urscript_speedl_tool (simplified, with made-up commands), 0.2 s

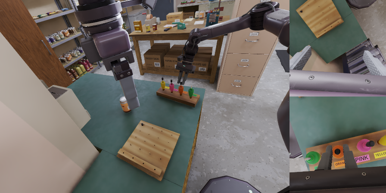R 153 521 711, -35 86 -36, -71 0 70, 22. L -73 164 235, 0 100 0, 39 0 -92, 110. Base. Camera 677, -11 64 76, 99 17 0

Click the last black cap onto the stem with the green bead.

right: speedl(in_tool([0.019, 0.002, -0.020, 0.00, 0.00, 0.00]), a=5)
right: rq_move(204)
left: speedl(in_tool([0.000, 0.000, 0.000, 0.00, 0.00, 0.00]), a=5)
left: rq_move(0)
set_base([0.000, 0.000, 0.00])
